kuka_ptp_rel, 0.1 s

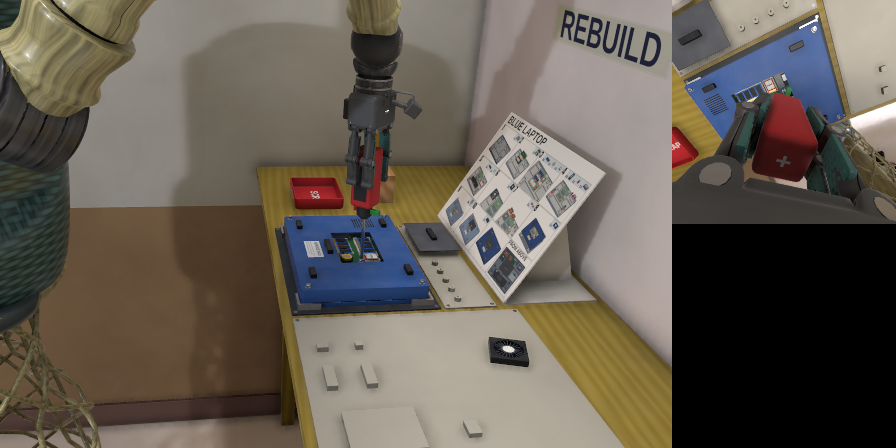R joints 151 26 9 119 -43 -42 -73, 628 -294 204, -1 -1 -100, -97 -25 1, 41. Torso joints 690. Camera -239 -1053 607, 66 63 -40, 71 -71 5

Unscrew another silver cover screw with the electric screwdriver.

PTP_REL {A1 0.07, A2 0.03, A3 -0.04, A4 0.06, A5 -0.01, A6 0.00, A7 -0.01}
GRIP(31.6)
